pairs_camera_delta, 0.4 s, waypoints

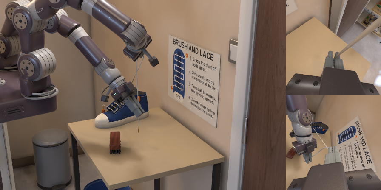R -11 -151 1458, 7 16 98, 62 -78 8, 0. L -14 67 1560, 60 79 -12, -54 29 -79, 6. Base. Camera 782, -1 -94 -35

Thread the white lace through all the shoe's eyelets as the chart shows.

R: position x=+20 y=+28 z=+31 rotation rx=-5.2 ry=+18.9 rz=+24.1 grip=-1 | L: position x=-11 y=-6 z=+23 rotation rx=+0.0 ry=+0.8 rz=+0.4 grip=+1 | base forward=+0 left=+0 turn_left=+0.0
